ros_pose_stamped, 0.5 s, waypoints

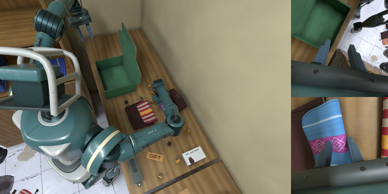R 540 -236 23, 4 -31 -95, -89 41 -17, 34. L 455 303 356, -13 -41 -90, -95 30 0, 41. Base. Camera -8 -375 965, 47 25 -85, 57 -81 8
right_pose: {position: {x: 0.5399, y: -0.2358, z: 0.0227}, orientation: {x: 0.523, y: -0.837, z: 0.145, w: 0.067}}
right_gripper: {position: 0.0342}
left_pose: {position: {x: 0.4545, y: 0.3033, z: 0.3561}, orientation: {x: 0.577, y: -0.786, z: 0.131, w: 0.178}}
left_gripper: {position: 0.0406}
base: {forward: 0.0000, left: 0.0000, turn_left: 0.000}

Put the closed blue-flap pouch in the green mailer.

right_pose: {position: {x: 0.5400, y: -0.2357, z: 0.0201}, orientation: {x: 0.523, y: -0.837, z: 0.145, w: 0.067}}
right_gripper: {position: 0.0132}
left_pose: {position: {x: 0.4546, y: 0.3032, z: 0.3560}, orientation: {x: 0.577, y: -0.786, z: 0.131, w: 0.178}}
base: {forward: -0.0001, left: 0.0001, turn_left: 0.000}
